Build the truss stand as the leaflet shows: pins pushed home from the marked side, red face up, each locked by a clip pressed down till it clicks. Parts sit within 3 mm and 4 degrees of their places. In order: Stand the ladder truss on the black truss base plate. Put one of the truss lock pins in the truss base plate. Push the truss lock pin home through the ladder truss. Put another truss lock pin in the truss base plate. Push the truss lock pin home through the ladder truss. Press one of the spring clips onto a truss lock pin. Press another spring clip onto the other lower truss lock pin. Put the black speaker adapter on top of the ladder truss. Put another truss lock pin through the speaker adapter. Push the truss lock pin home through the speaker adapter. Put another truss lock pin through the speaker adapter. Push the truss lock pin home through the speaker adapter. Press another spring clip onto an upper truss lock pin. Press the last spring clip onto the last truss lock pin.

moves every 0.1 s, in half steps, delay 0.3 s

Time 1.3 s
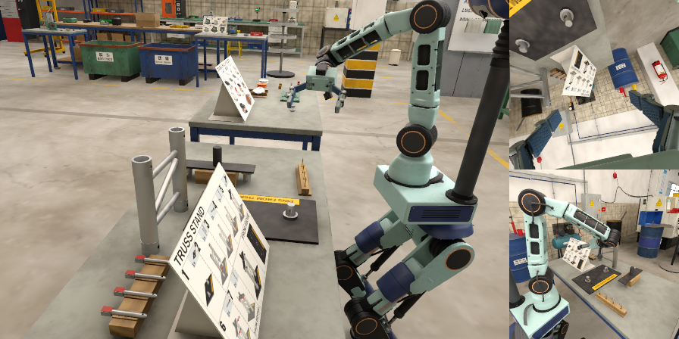C526 R547576530472542414595499468138e627509538

hold
R500496500
R500486500e500486500
R500470500e498468501
R500458500e500456500
R500450500e503456498
R500450500e503458498
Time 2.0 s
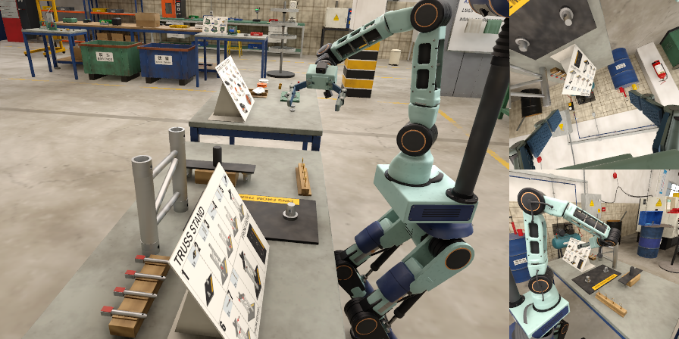C526 R547573530472542414595499468138e627508538

R500454500e502458499
R500458500e500458500
R500460500e500460500
R500458500e500460500
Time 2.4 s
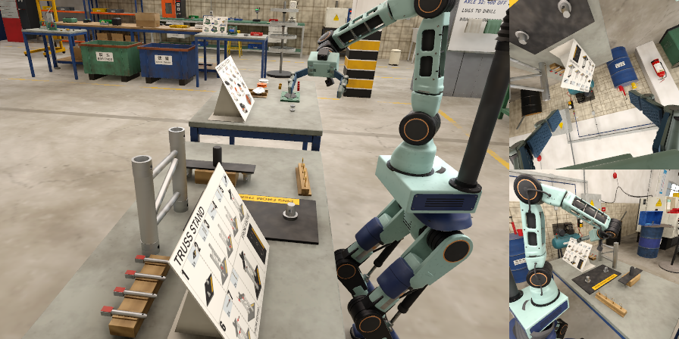C526 R547563530472542414595499468138e627498538

R500460500e498458501
R500462500e498458501
R500460500e498458501
R500462500e498458501
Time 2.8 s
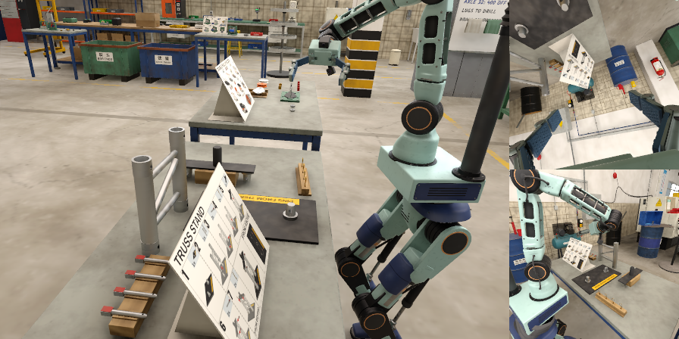C526 R547554530472542414595499468138e627489538

R500472500e495460504
R500488500
hold
hold
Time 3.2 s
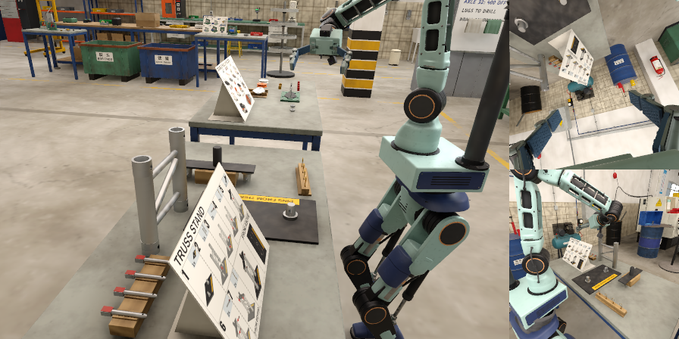C526 R547545530472542414595499468138e627480538

hold
hold
hold
B501502500
B502505499
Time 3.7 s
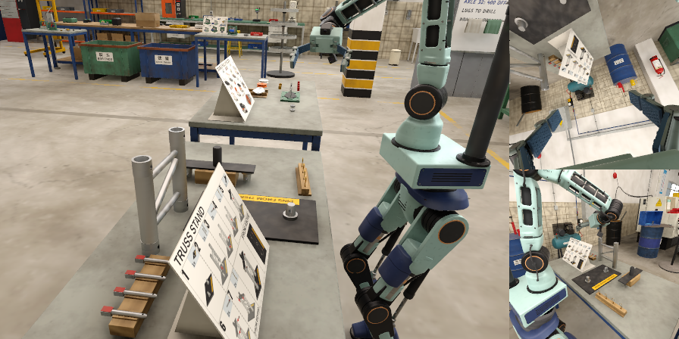C526 R547545530472542414595499468138e627478538

B504510498
B506514496
B509518495
B510522495
B512526494
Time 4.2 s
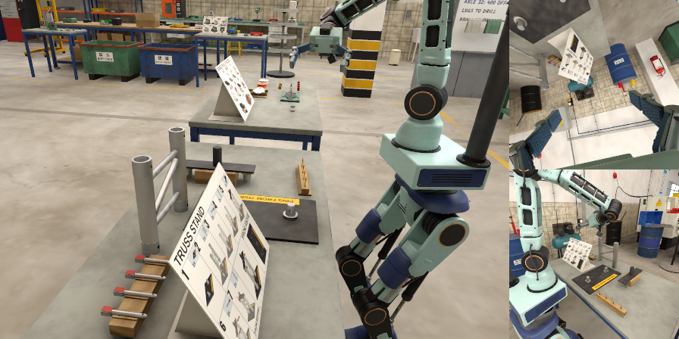C526 R546545528472542414595499468138e626478536

B513529493
B514532493
B515534493
B516536492
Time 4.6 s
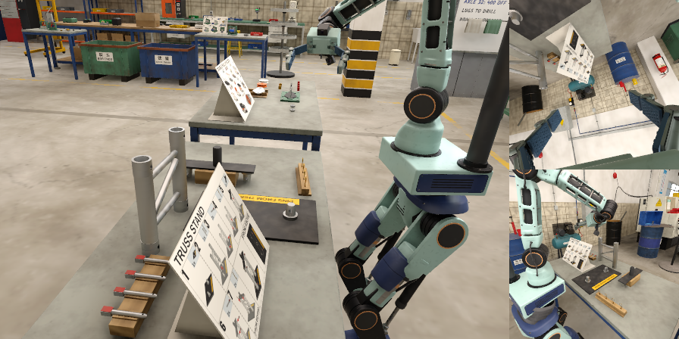C526 R543545520470542414594499467138e622478527

B517537491
B517537491
B517538491
B517537491
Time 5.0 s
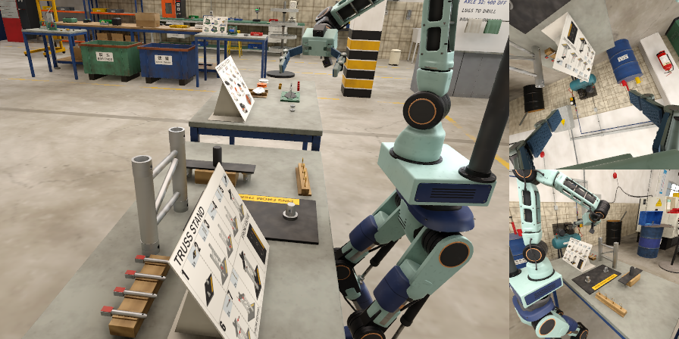C526 R537545507468542415593499464138e617478512

B516536492
B515534492
B515533492
B514531493
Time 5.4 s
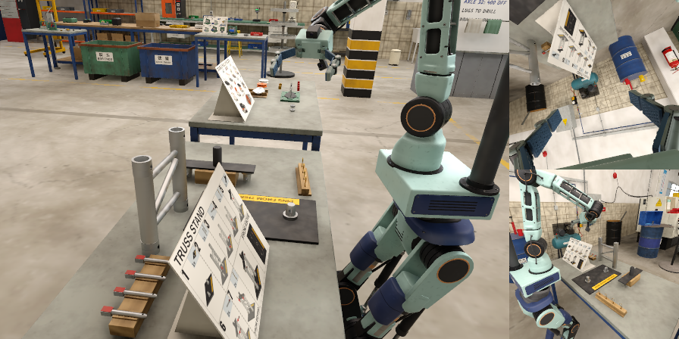C526 R530545493466542416592499462138e610478496

B512528494
B511525494
B510520495
B508516496
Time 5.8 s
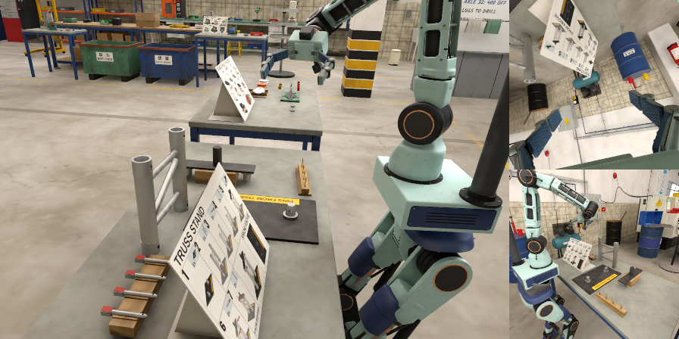C526 R523545481464542417592499460138e603478482

B505512497
B503508498
B502504499
hold
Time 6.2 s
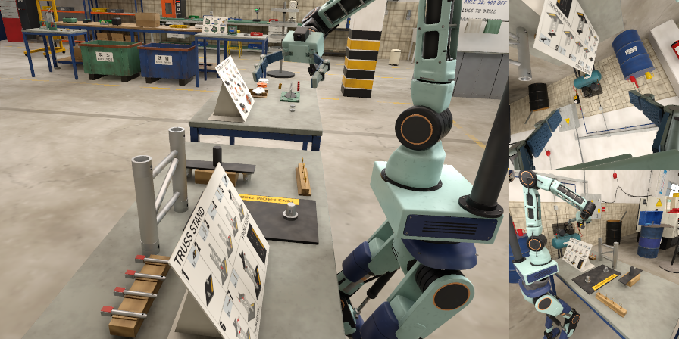C526 R519545473463542417591499458138e599478473

B500501500
B500502500
B501503500
B502504499
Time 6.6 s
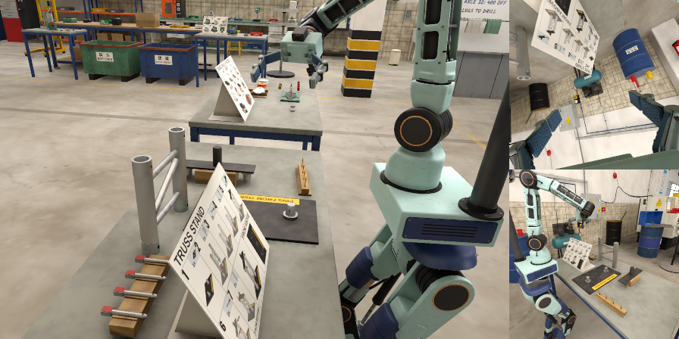C526 R518545472462542418591499458138e598478471

B503505499
B503505499
R500500500 B502506499
B502507498
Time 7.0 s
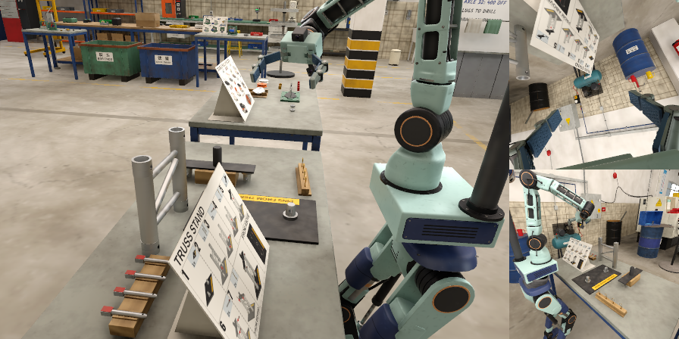C526 R517545471462542418591499458138e597478470

B503507498
B504507498
B504508498
B504509498
